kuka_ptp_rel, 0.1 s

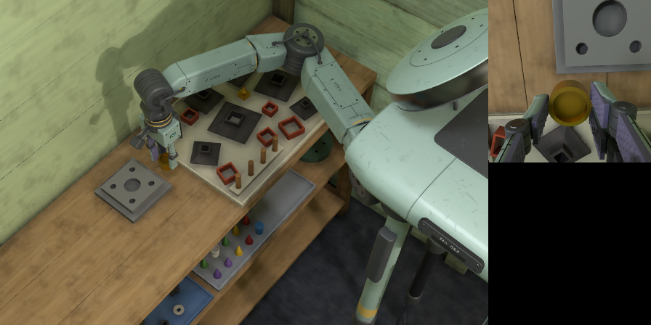R joints 24 97 -85 99 -82 94 -18, 689 222 860, -1 0 -100, 100 6 -1, 39. Torso joints 612. Base. Camera -179 793 2247, 42 -41 -81, -70 -71 -1

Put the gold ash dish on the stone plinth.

PTP_REL {A1 -3.07, A2 0.05, A3 -0.51, A4 -3.93, A5 -0.25, A6 -0.05, A7 -0.90}
GRIP(29.1)
